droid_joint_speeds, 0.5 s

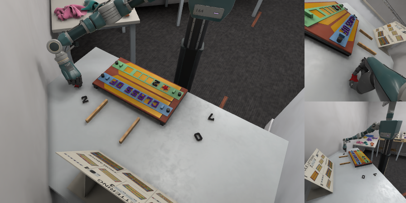R joints 14 57 1 37 94 -83 -109, 376 -585 -20, 0 0 -100, 55 84 0, 8, tips 15 31 124, 16 63 126, 7 45 63, -10 42 56, -22 41 51. Torso joints 855. Base. Camera 1084 -85 886, -60 -7 -79, -20 98 6

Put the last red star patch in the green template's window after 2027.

[-0.08, 0.03, 0.06, 0.12, 0.02, -0.01, 0.08, 1.00, 0.000, 0.000, 0.000, 0.000, 0.000, 0.000, 0.000, 0.000, 0.000, 0.000, 0.000, 0.000, 0.000, 0.000, 0.000, 0.001, 0.000, 0.000, 0.000]
